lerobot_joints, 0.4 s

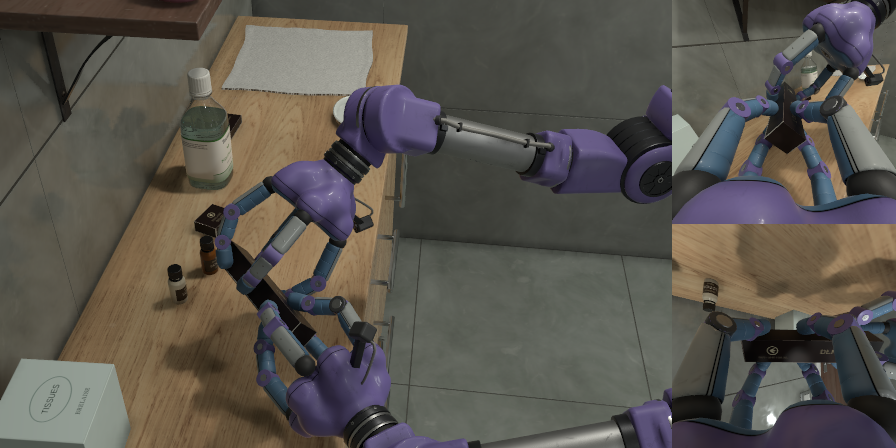R joints 27 -2 83 40 -75 -50, 811 -151 137, 70 33 -63, 10 83 55, 59, tips 0 -39 179, 38 0 179, 0 39 180, -38 0 179. L joints 37 -7 40 115 -73 40, 778 -66 135, 41 -91 5, -75 -31 58, 27, tips 0 25 179, 25 0 180, 0 -21 179, -26 0 179. Camera 815 658 873, -11 -77 -63, -99 15 0
{"right_j1.pos": 27.2, "right_j2.pos": -2.4, "right_j3.pos": 82.9, "right_j4.pos": 39.9, "right_j5.pos": -75.1, "right_j6.pos": -50.1, "right_grip.pos": 30, "right_thumb_x.pos": 0.0, "right_thumb_y.pos": -39.4, "right_thumb_z.pos": 178.6, "right_index_x.pos": 37.8, "right_index_y.pos": 0.0, "right_index_z.pos": 179.0, "right_middle_x.pos": -0.2, "right_middle_y.pos": 39.1, "right_middle_z.pos": 179.5, "right_ring_x.pos": -38.4, "right_ring_y.pos": -0.1, "right_ring_z.pos": 178.9, "left_j1.pos": 36.9, "left_j2.pos": -6.6, "left_j3.pos": 40.4, "left_j4.pos": 114.8, "left_j5.pos": -73.1, "left_j6.pos": 40.2, "left_grip.pos": 14, "left_thumb_x.pos": 0.0, "left_thumb_y.pos": 25.4, "left_thumb_z.pos": 179.1, "left_index_x.pos": 25.0, "left_index_y.pos": 0.0, "left_index_z.pos": 179.7, "left_middle_x.pos": 0.4, "left_middle_y.pos": -21.4, "left_middle_z.pos": 179.2, "left_ring_x.pos": -26.0, "left_ring_y.pos": -0.1, "left_ring_z.pos": 179.3}

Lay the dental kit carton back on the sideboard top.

{"right_j1.pos": 27.1, "right_j2.pos": -2.4, "right_j3.pos": 82.9, "right_j4.pos": 39.9, "right_j5.pos": -75.1, "right_j6.pos": -50.2, "right_grip.pos": 24, "right_thumb_x.pos": 0.0, "right_thumb_y.pos": -34.7, "right_thumb_z.pos": 177.3, "right_index_x.pos": 29.8, "right_index_y.pos": -0.1, "right_index_z.pos": 176.8, "right_middle_x.pos": -0.3, "right_middle_y.pos": 29.1, "right_middle_z.pos": 176.2, "right_ring_x.pos": -29.6, "right_ring_y.pos": -0.2, "right_ring_z.pos": 176.4, "left_j1.pos": 36.9, "left_j2.pos": -6.6, "left_j3.pos": 40.4, "left_j4.pos": 114.8, "left_j5.pos": -73.0, "left_j6.pos": 40.1, "left_grip.pos": 6, "left_thumb_x.pos": 1.0, "left_thumb_y.pos": 16.6, "left_thumb_z.pos": 174.7, "left_index_x.pos": 11.8, "left_index_y.pos": 1.8, "left_index_z.pos": 173.6, "left_middle_x.pos": 1.0, "left_middle_y.pos": -13.8, "left_middle_z.pos": 175.7, "left_ring_x.pos": -14.3, "left_ring_y.pos": 1.3, "left_ring_z.pos": 173.8}
